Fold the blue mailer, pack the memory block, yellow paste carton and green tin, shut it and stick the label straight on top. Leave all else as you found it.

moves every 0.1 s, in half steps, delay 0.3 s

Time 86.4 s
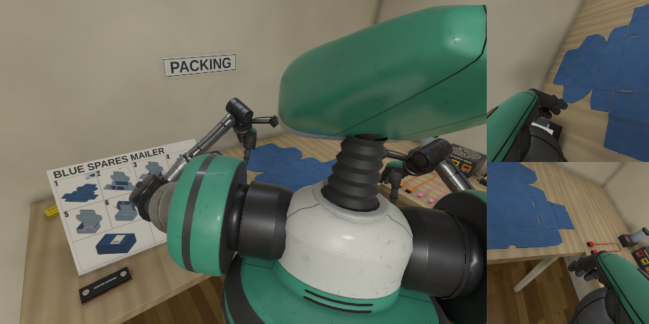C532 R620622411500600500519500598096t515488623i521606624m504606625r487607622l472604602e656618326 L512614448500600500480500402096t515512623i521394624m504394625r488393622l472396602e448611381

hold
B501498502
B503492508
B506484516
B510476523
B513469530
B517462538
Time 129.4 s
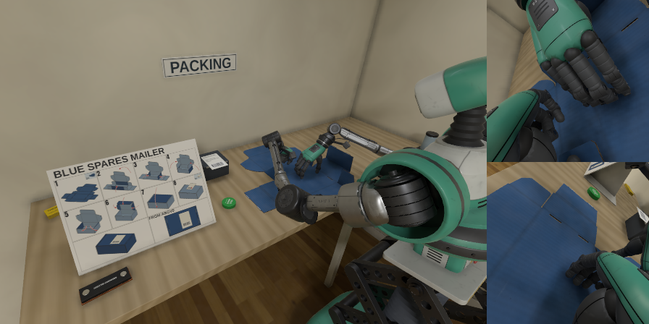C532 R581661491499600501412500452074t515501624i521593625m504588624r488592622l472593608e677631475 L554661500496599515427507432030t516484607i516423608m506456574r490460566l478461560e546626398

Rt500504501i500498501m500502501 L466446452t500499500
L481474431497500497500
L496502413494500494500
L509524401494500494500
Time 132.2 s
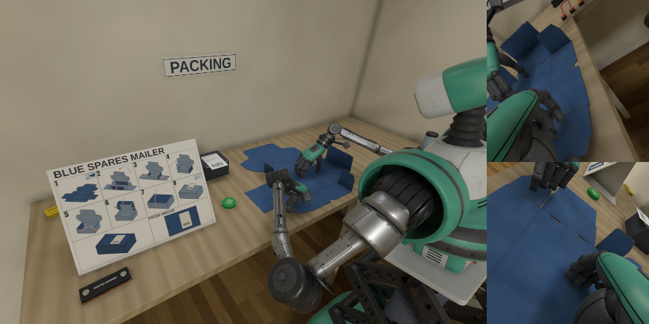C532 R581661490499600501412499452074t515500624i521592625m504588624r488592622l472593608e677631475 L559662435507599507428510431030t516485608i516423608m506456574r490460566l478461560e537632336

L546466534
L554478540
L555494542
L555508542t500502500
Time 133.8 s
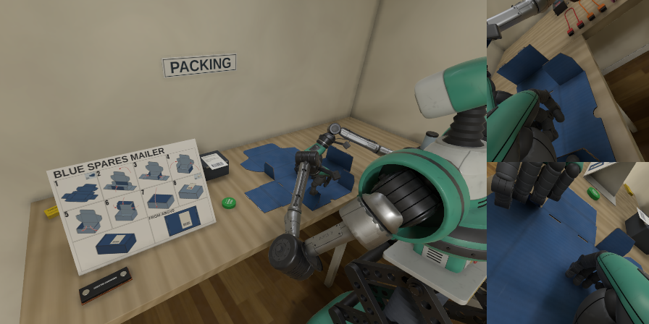C532 R582661491499600501412500452074t515501624i521593625m504588624r488592622l472593608e677631475 L582653450505600505428507431029t515484607i516423608m506456574r490460566l478461560e540638359

L392482489499496498500
L385500494
L388518495500498500500
L392534496500498500500
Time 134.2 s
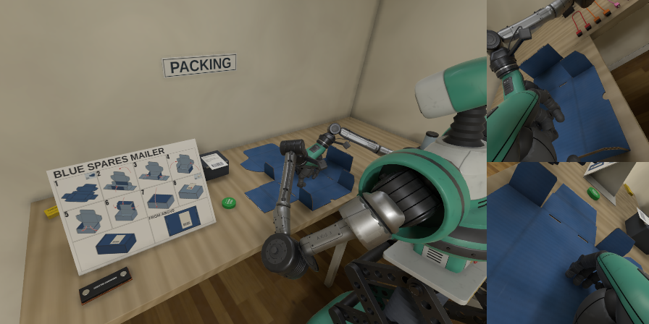C532 R582661491499600501412500452074t515501624i521593625m504588624r488592622l472593608e677631475 L566641445505600505429508430030t516484607i516423608m506456574r490460566l478461560e534633355

L394550497499496498500
L398560496501496497500
L405566496
L422564497500498500500
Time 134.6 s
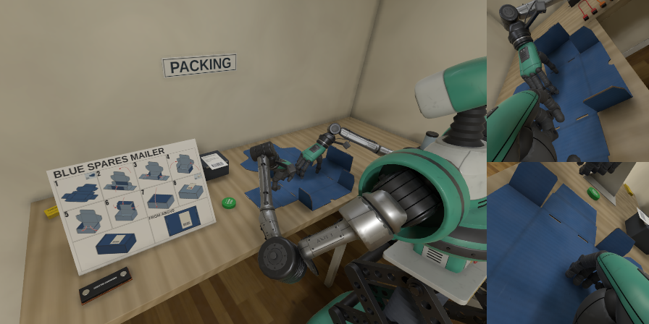C532 R582661491499600501412500452074t515501624i521593625m504588624r488592622l472593608e677631475 L542646443506600506430509429030t516484607i516423608m506456574r490460566l478461560e531629349

L451556503
L477548507
L497540509
L508528512
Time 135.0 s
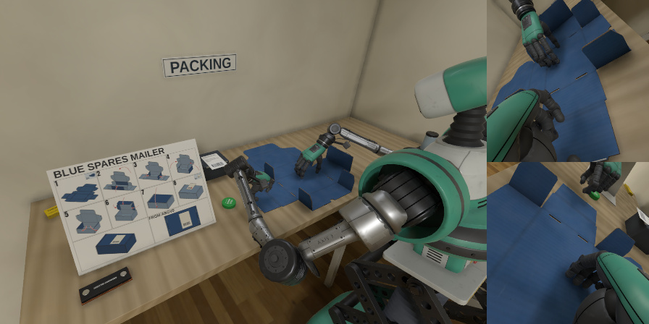C532 R582661491499600501412500452074t515501624i521593625m504588624r488592622l472593608e677631475 L524659441508599507432511428030t516484607i516423608m506456574r490460566l478461560e532629348

L515514514
L515506514
hold
Lt500498499
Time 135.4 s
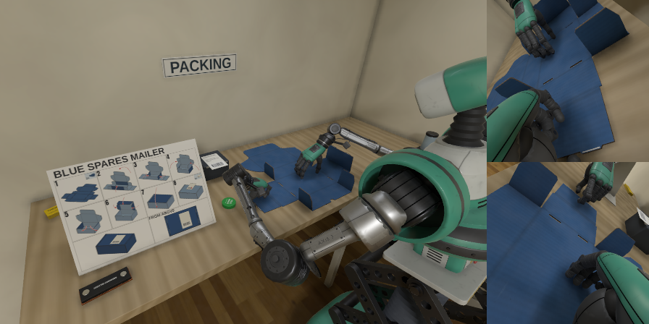C532 R582661491499600501412500452074t515501624i521593625m504588624r488592622l472593608e677631475 L524666442507599507432510428030t516484607i516423608m506456574r490460566l478461560e533631349

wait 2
L505490509t500497499
L505478511503500497500
L507466510510500491500
L509462510517500482500t500496498
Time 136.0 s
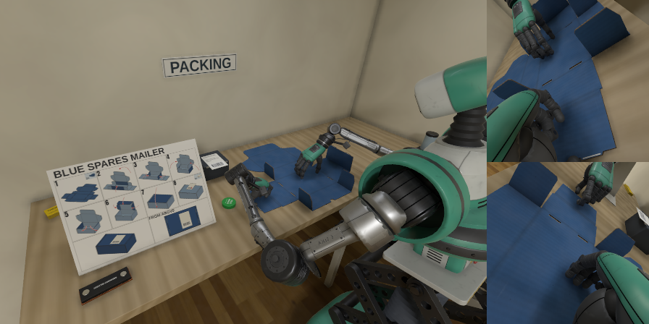C532 R581661490499600501412500452074t515501624i521592625m504588624r488592622l472593608e677631475 L525666443506600507432510428031t516485607i516423608m506456574r490460566l478461560e533631349

L511464509527500471500t499495498
L511466509535500464500
L511472509540500460500t500495498
L512478511540500460500
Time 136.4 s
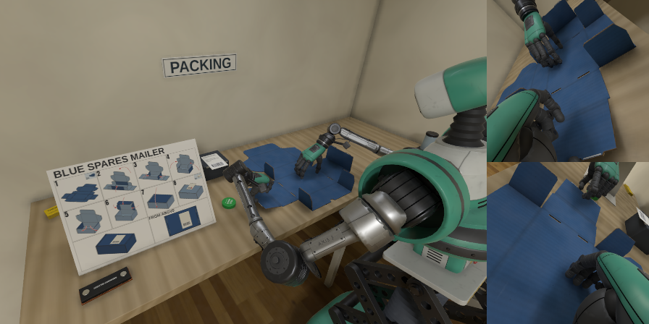C532 R581661490499600501412500452074t515501624i521592625m504588624r488592622l472593608e677631475 L526659444512598514432519429031t516485608i516423608m506456574r490460566l478461560e533631348

L517492516538500461500
L525502520535500464500
L523512520522500476500t499501500
Lt500504501
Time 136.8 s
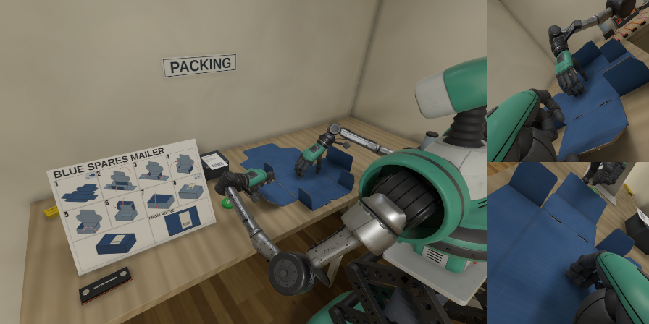C532 R581661490499600501412500452074t515501624i521592625m504588624r488592622l472593608e677631475 L528651445536584539442554439027t516481606i516423608m506456574r490460566l478461560e539637347

R503540503 Lt500507503
Lt499511503
Lt499513504
Lt499515504
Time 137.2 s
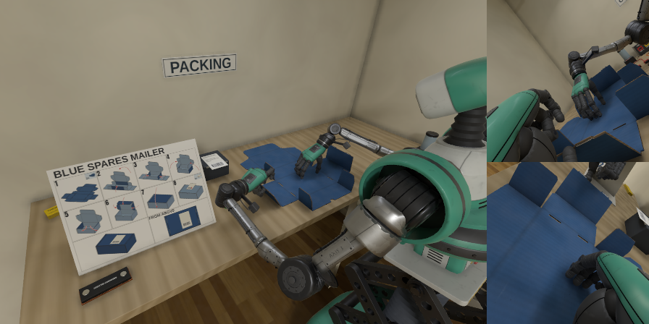C532 R582661490499600501412500452074t514501624i521592625m504588624r488592622l472593608e677631475 L531648446548570553452571449020t516474603i516423608m506456574r490460566l478461560e544642348

Lt499516503
L509528514t500503502i500505500
L509532514497502499500t500500501
L509532514496502501500t501499500i501505500
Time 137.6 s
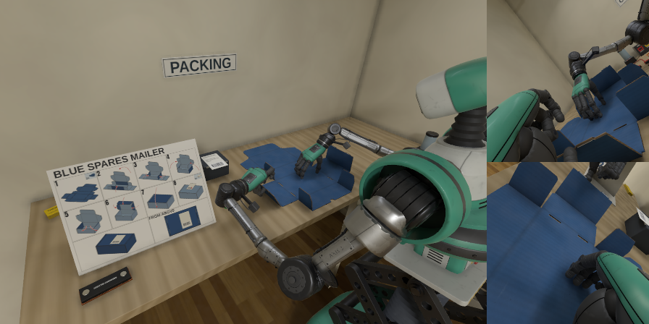C532 R581661490499600501412500452074t514501624i521592625m504588624r488592622l472593608e677631475 L531647446548570553452571449022t516476605i516423608m506456574r490460566l478461560e544642348

L508530512496500501500i500505500
L505526511496500501500t500503503i501505500
L503526510496500501500t500504504i501505500
L503524510496500501500t500503505i501505500
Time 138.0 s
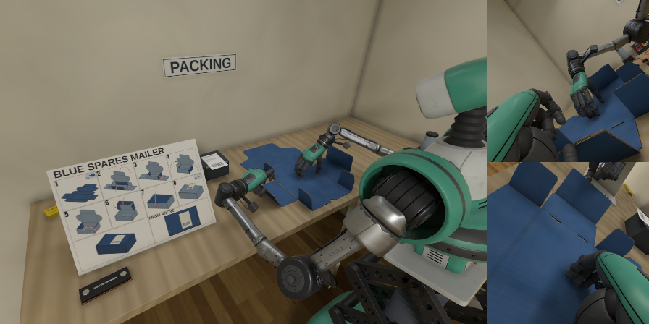C532 R581661490499600501412500452074t515501624i521592625m504588624r488592622l472593608e677631475 L531648446547572551450570448014t517471604i517427608m506456574r490460566l478461560e543641348

L500516508496500501500t499506503i500505500
L497508503497500503500i500505500
L494506500497500503500i500505500
R504538501 L494508502495500504500t500501500i500505500
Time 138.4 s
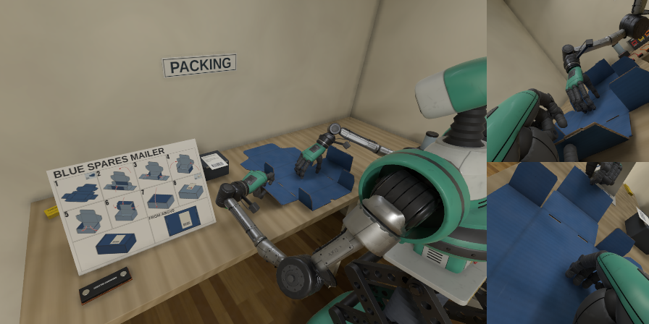C532 R582661491499600501412500452075t515501624i522593625m505588624r488592622l472593608e677631475 L531652447546574549449567446013t517473606i518433608m506456574r490460566l478461560e544642348

L494508502495500504500i501505500
L494508502495500504500i501505500
L494508502495500504500i500505500
L494506502i500505500
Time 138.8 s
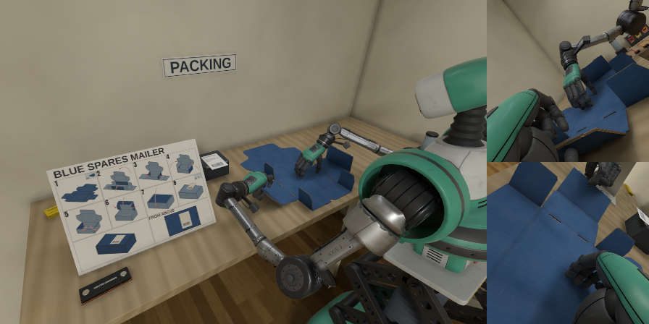C532 R582661491499600501412500452074t515501624i521593625m505588624r488592622l472593608e677631475 L531653446544576547447564445014t516476607i518439608m506457574r490460566l478461560e543641348

Li500505500
Lt500498499i500501499
Lt501495499i501503498m500500499r500500499l501499499
Lt501493498i501504497m500500497r500500497l501500497
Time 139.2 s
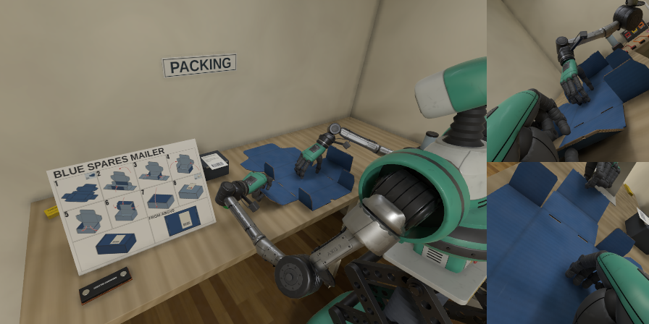C532 R582661491499600501412500452074t515501624i521593625m504588624r488592622l472593608e677631475 L530654446542579545446562443011t517476607i519445608m506457574r490460566l478461560e542640348

Lt501493498i501505497l501499497
L497504505t501494498i501505498m500500497r500500497
L496506508t500496499i500504499m500500497r500500497l501500497
L496506508t500496500i500504500m500500497l500500498
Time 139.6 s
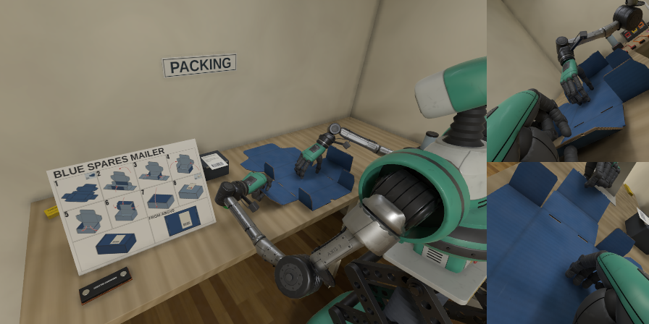C532 R581661491499600501412500452074t515501624i521592625m504588624r488592622l472593608e677631475 L530654446542579545446562443005t517472606i520448606m506457573r490460565l479461559e542640347

Lt500495499i501504499m500500497r500500497l500500498
Li501505498m500500497r500500497l500500498
Lm500500497l500499498
Li499505496m500500497r500499497l500499498
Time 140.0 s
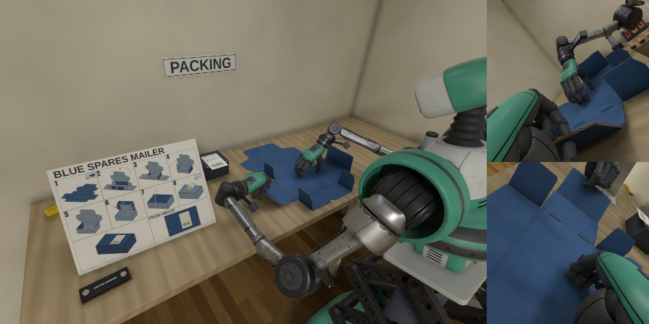C532 R581661491499600501412500452074t515501624i521592625m504588624r488592622l472593608e677631475 L530655446542579545446562443000t518468605i520452606m506456569r490460561l479461555e542640348

L498502507498500501500m500500497l500499498
L506488513487500512500
L519470521471498528500
L530458529461498537500m500499499r500499499l500499499
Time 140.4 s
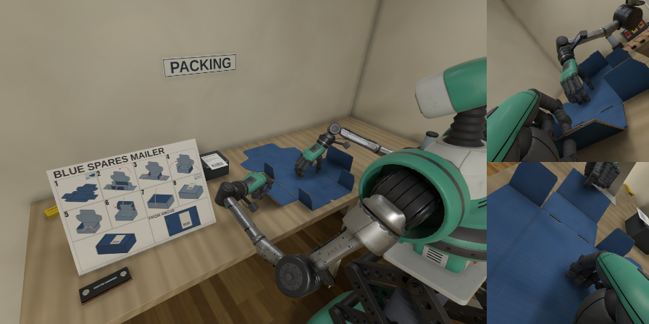C532 R582661491499600501412500452074t515501624i521592625m504588624r488592622l472593608e677631475 L530655446542579545446562443000t519465606i521451607m506456565r490460558l478460553e542640348

L535456533458500540500
L540460536457500538500
L543464537459498538500t500498498r499498499
L548470540463498535500
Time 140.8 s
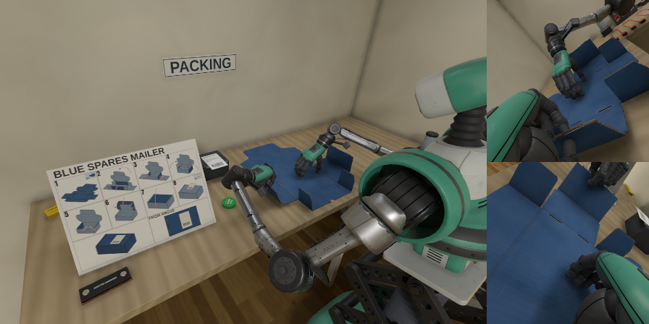C532 R581661491499600501412500452074t515501624i521592625m504588624r488592622l472593608e677631475 L533649448528591530437541434000t518465606i520450607m506456563r490459557l478459551e537635348

L553476542468498531500
L550484541469498528500
L543494537471500528500
L522518523476500524500
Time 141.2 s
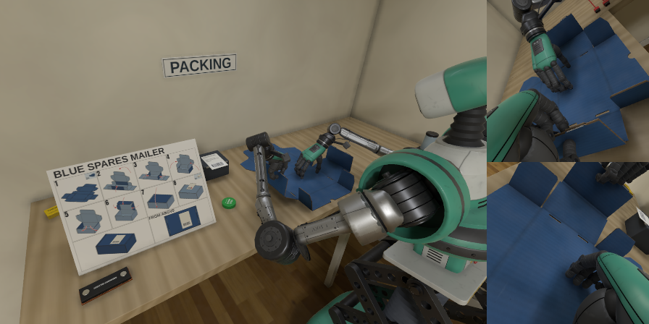C532 R581661491499600501412500452074t515501624i521592625m504588624r488592622l472593608e677631475 L542642454501600501431502427000t518466606i520451607m506455563r490457556l478458551e529626362

L498544507481500519500
L485564498483498514500
L485570498485498513500
L490554501488500508500
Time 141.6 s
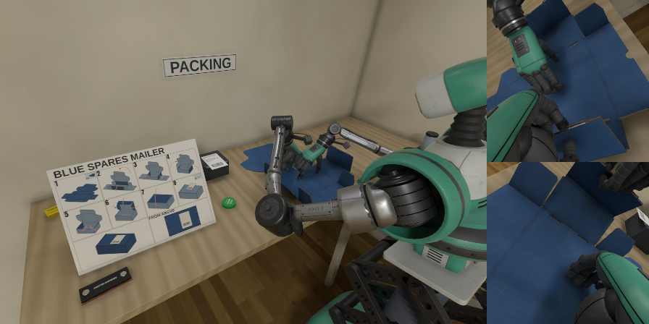C532 R582661491499600501412500452074t515501624i521593625m504588624r488592622l472593608e677631475 L550640459481596481434473430000t518466607i520451607m506455563r490457556l478458551e530621379

hold
hold
hold
L497504505500500500500t500497497i502508494
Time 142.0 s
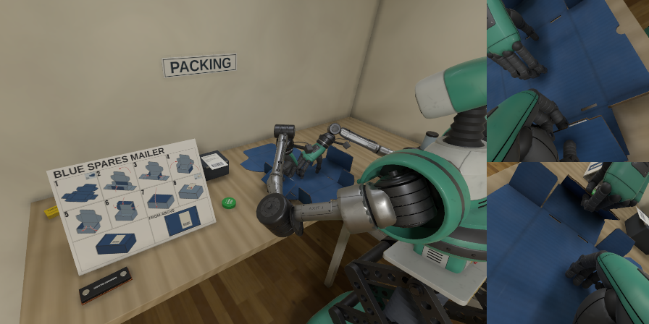C532 R581661490499600501412500452074t515501624i521592625m504588624r488592622l472593608e677631475 L547651457472591471437459434000t517467607i519450608m506455563r489457556l478458551e531622380

hold
hold
hold
Lt500498498i501506496
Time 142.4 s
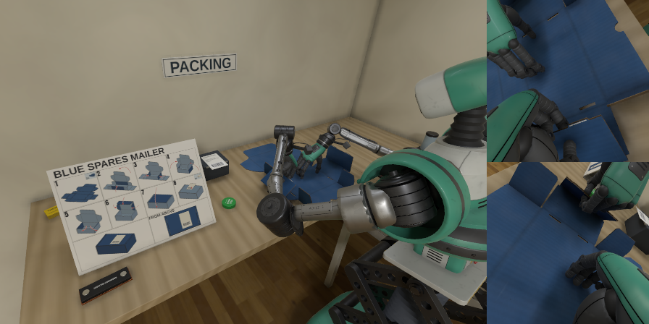C532 R581661490499600501412500452074t515501624i521592625m504588624r488592622l472593608e677631475 L547651457471591470437458434000t517467607i519450608m506455563r489457556l478458551e531622380

Lt500499499i500502498
Lt500501500i500499500
hold
Lt500502500i500498500
Lt500503500i500498500
Lt500506501i499493500m500500502r500501502l500501501
Lt499511500i498485500m500501506
Lt498517498i497481499m500502507r500502506l501502505
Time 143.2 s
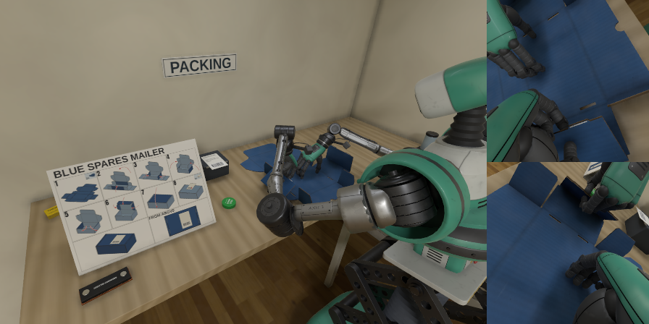C532 R581661491499600501412500452074t515501624i521592625m504588624r488592622l472593608e677631475 L547651457471591471438459434002t517469607i519448608m506455563r489457556l478458551e531622380

Lt497520503i498481499m500501507r500501504l501501504
Lt496516503m500500506r500501507l501502504
Lt498511503r500501505l501501505
Lt498504501
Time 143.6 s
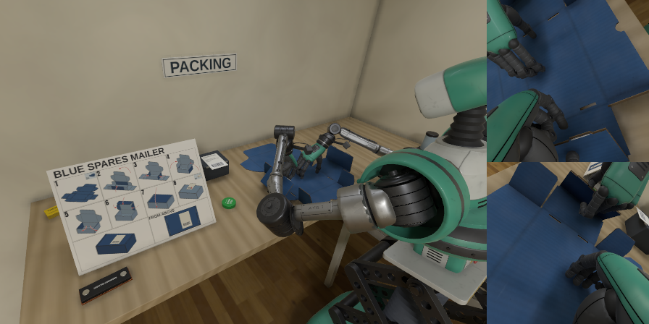C532 R581661491499600501412500452074t515501624i521592625m504588624r488592622l472593608e677631475 L547651457471591470437459434023t516482607i517432608m506457569r490459559l478460554e531622380

Lt500500501m500500501
Lt501498502r500500501
L500504506501500497500t501497502
L503506510503498495500t502496502
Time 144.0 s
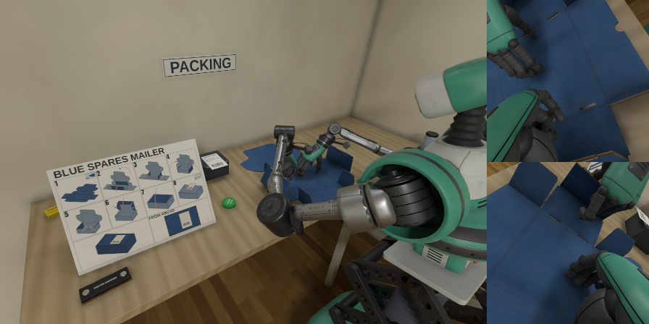C532 R581661491499600501412500452074t515501624i521592625m504588624r488592622l472593608e677631475 L547651457471591470437459434041t513496611i516423607m506456574r490460565l479462559e531622380

L505508511506498492500t501495501
L506508513510500491500t501495500
L508508512510500491500t500495500
L508506512510500491500
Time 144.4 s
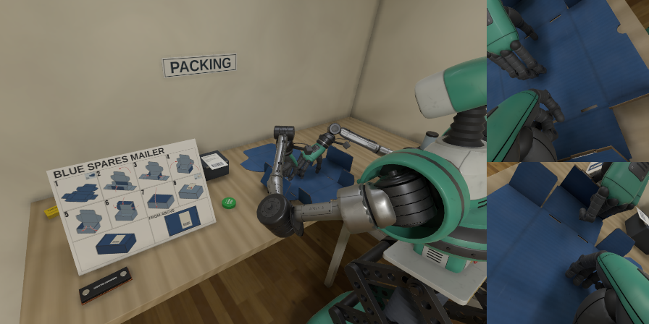C532 R581661491499600501412500452074t515501624i521592625m504588624r488592622l472593608e677631475 L548652458473592472437461433039t514493613i516423607m506456574r490460566l479461560e531622380

L506508513510500491500t500496500
L506508513509500489500t500496500
L508508512509500489500t500496499
L506508513509500489500t499496499
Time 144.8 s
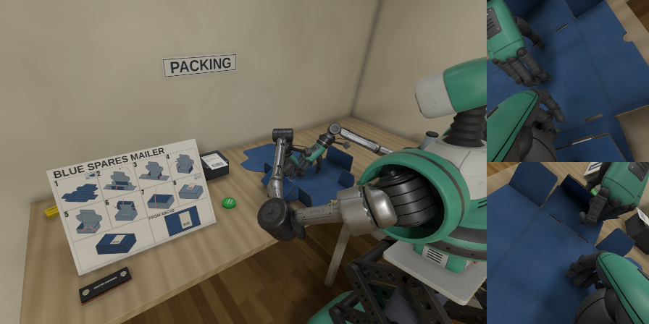C532 R581661491499600501412500452074t515501624i521592625m504588624r488592622l472593608e677631475 L550653460480596479435471430036t515490613i516423607m506456574r490460566l479461560e532624378

L505508511511500488500
L505510509513500488500t498497500
L502510508515500487500
L500512506514500485500
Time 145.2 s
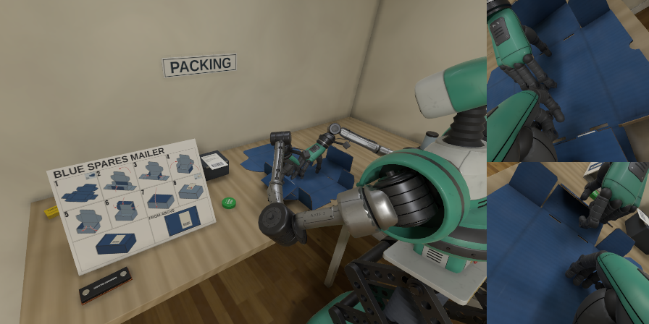C532 R581661491499600501412500452074t515501624i521592625m504588624r488592622l472593608e677631475 L552654462487598486433481428034t514489612i516423607m506456574r490460566l479461560e533626376

L500512506514500485500t499497500
L499508504514500485500t499498500
L496492501
L489472497t500499499
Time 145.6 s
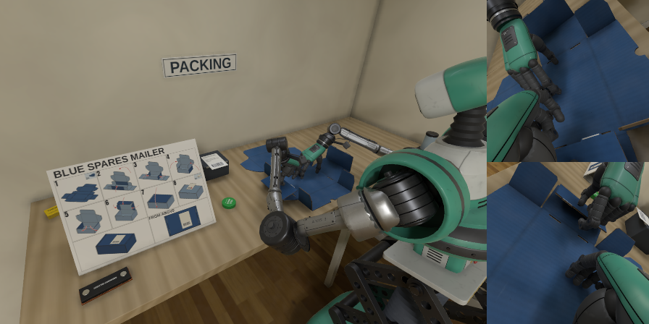C532 R581661491499600501412500452074t515501624i521592625m504588624r488592622l472593608e677631475 L554655463497600497432495427033t513487612i516423607m506456574r490460566l479461560e534629371

L481448491
L471430488
L464422480500502500500
L464422471503502501500t501501500
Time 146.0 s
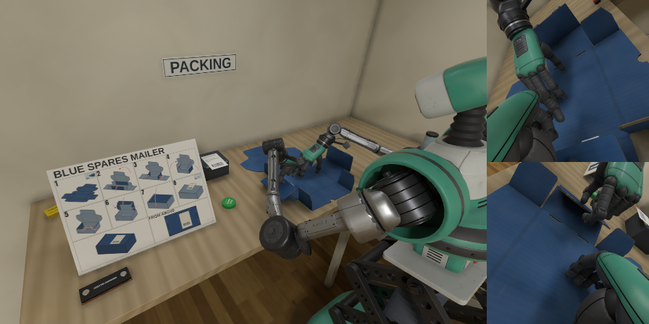C532 R581661491499600501412500452074t515501624i521592625m504588624r488592622l472593608e677631475 L553651462502600502432503427032t512486612i516423607m506456574r490460566l479461560e533630367

L486446462506506506500t503503501
L517478453510512512500t503501499
L550514445516518518500t503499497
L573536440522520523500t502497495
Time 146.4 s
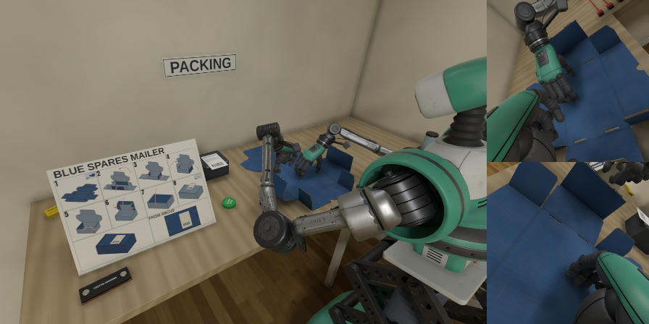C532 R581661491499600501412500452074t515501624i521592625m504588624r488592622l472593608e677631475 L547634456500600505431504428032t512486611i516423607m506456574r490460566l479461560e529624366

L586546438524522524500t501497496
L582544441522520523500
L551528463512514513500
hold
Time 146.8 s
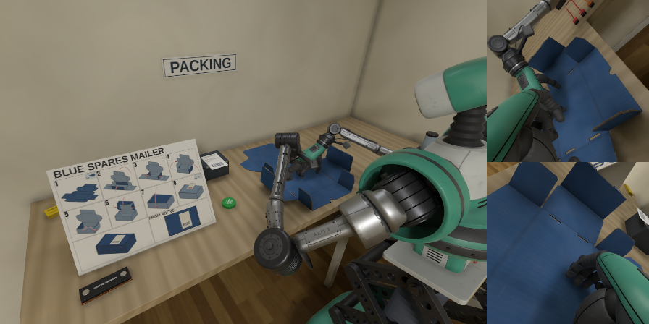C532 R581661491499600501412500452074t515501624i521592625m504588624r488592622l472593608e677631475 L558637444487597519422502438031t516485608i516423607m506456574r490460566l479461560e529625352

L497504505
L496504508499500498500
L497502505
hold
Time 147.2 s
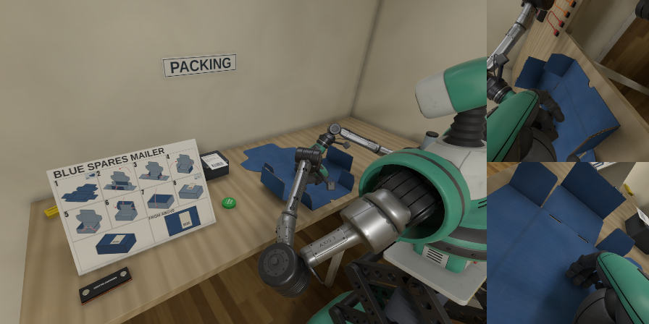C532 R581661491499600501412500452074t515501624i521592625m504588624r488592622l472593608e677631475 L568641438480594529417500444029t516484607i516423607m506456574r490460566l479461560e531625340

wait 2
Lt500500501i500499502m500500501
Lt501504508i500493510m499499512r500501505l500500501
Lt503513515i501483516m498486535r499499525l501502514
Lt499523515i503478514m498463547r497473550l499490538
Lt498523509i504483507m498442538r498440549l494460547
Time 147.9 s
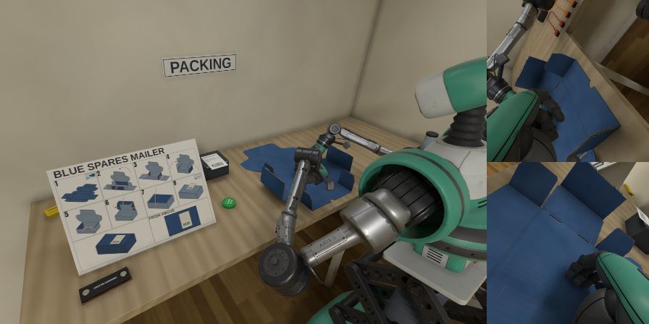C532 R581661491499600501412500452074t515501624i521592625m504588624r488592622l472593608e677631475 L568641438481594529417500444029t516484607i516422608m506457574r490460566l479461560e531625340

Lt498515502i504492502m499456518r499439530l490437530
Li503495500m500470503r500462508l493447508
Lt500503499m500488499r500485499l499473495
Lr500492499l501488494
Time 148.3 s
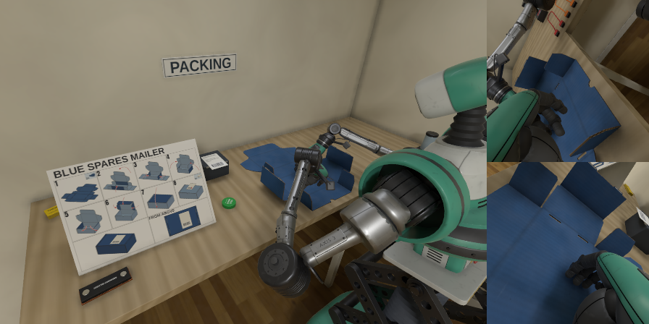C532 R581661491499600501412500452074t515501624i521592625m504588624r488592622l472593608e677631475 L568641438481594529417500444078t516505624i519399625m504424622r488438615l478453597e531625340

hold
Li500498499
hold
hold
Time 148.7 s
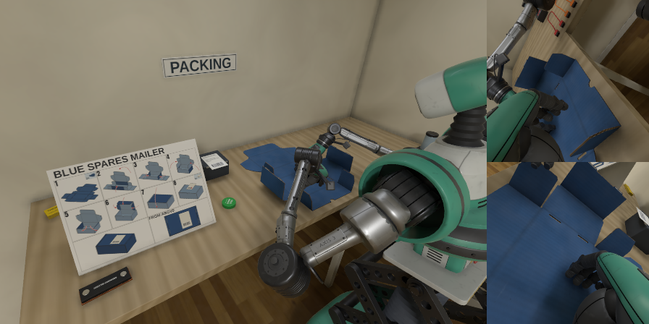C532 R581661491499600501412500452074t515501624i521592625m504588624r488592622l472593608e677631475 L568641438481594529417500444096t515512623i521396625m504395625r488397622l472400605e531625340

hold
hold
hold
hold
hold
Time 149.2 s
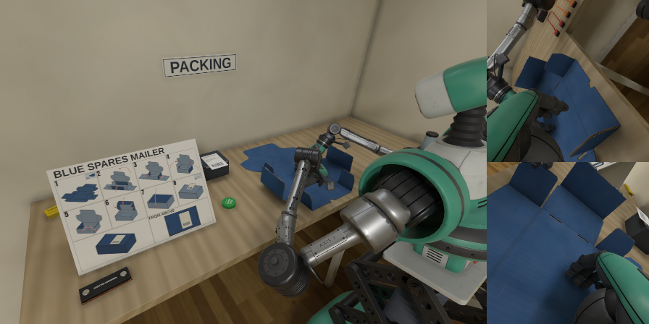C532 R581661491499600501412500452074t515501624i521592625m504588624r488592622l472593608e677631475 L568641438481594529417500444096t515512623i521398625m504394625r488393622l472395602e531625340

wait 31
L497506505t500490501i500503500m500505500r500505500l500504502
L497510505i500503500
L497510503t500491501i500502500m500505500
L497510503t500493500m500505500r500504500
L497510503t500493500i500496498m500505500r500504500
L497510505t500493500m500505500r500504500
L497510505t500493500i500491497m500505500r500504500l500497498
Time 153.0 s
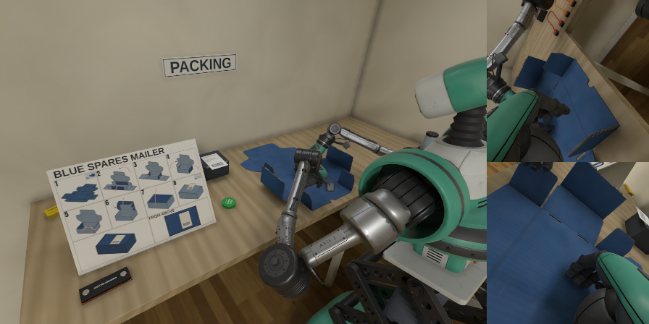C532 R581661491499600501412500452074t515501624i521592625m504588624r488592622l472593608e677631475 L568643438481594529417500444086t515503624i521405627m504399625r488398622l472399604e531625339

L499510504t500493500m500505500r500504500
L497510503t500493500m500505500r500504500
L497510503t500494500m500505500r500504500
L497510503t500495500m500505500r500504500
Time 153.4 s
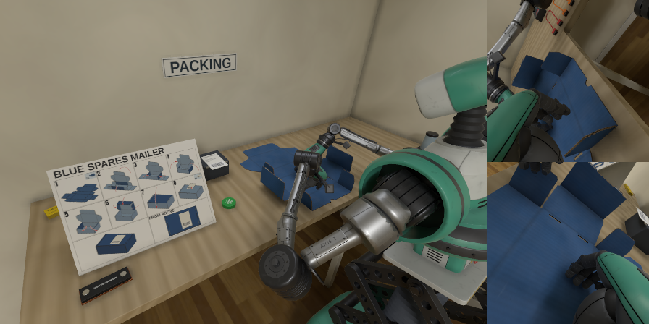C532 R581661491499600501412500452074t515501624i521592625m504588624r488592622l472593608e677631475 L568644438481594529417500444075t515495624i521404627m504405625r488403622l472399604e531626339

L497510505m500505500r500504500
L497510505t500497500m500505500r500504500
L497510505m500505500r500504500
L497510503t500498500m500505500r500504500
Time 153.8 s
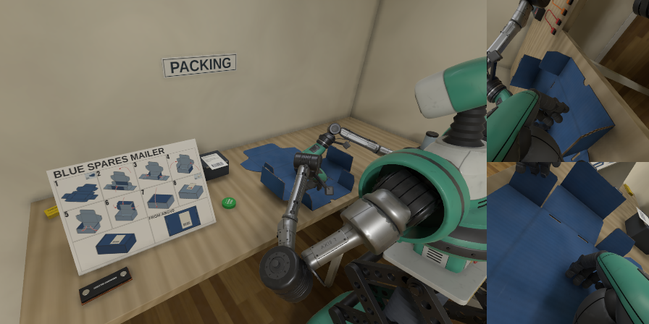C532 R581661491499600501412500452074t515501624i521592625m504588624r488592622l472593608e677631475 L568646438481594529417500444067t515487624i521401626m504411625r488408622l472396602e532626338

L499510503t500498500m500505500r500504500
L499510503m500505500r500505500
L497512505t500498500m500505500r499505500
L497512505m500505500r499505500
